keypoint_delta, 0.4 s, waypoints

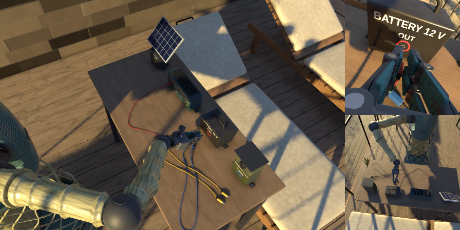R 135 1209 742, 78 44 44, 49 0 -87, 11. Base. Camera 1277, 1 81 59, 100 -1 0

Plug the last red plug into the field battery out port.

R523515514513476495502476514 B500500500
